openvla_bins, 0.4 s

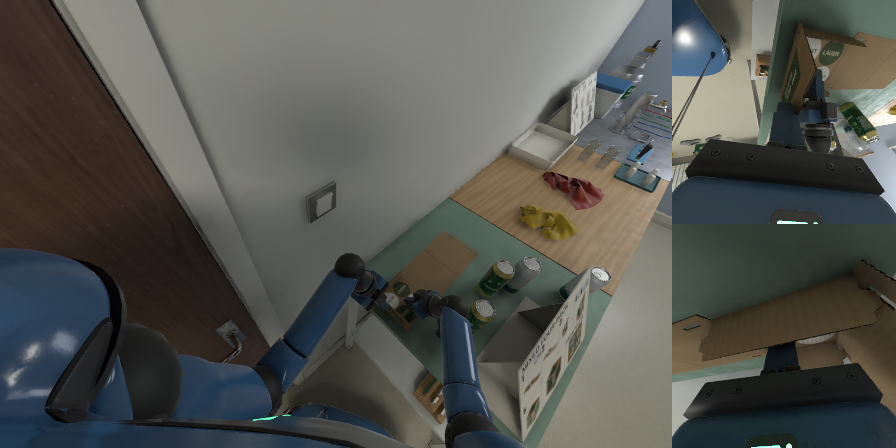R 260 276 945, -29 19 94, -84 41 -34, 0. L 139 239 795, 47 59 66, 66 -73 18, 0. Base. Camera 918, 0 -65 -76

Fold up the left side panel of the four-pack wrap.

128 128 128 128 128 128 1 142 116 134 128 128 128 1 128 128 128
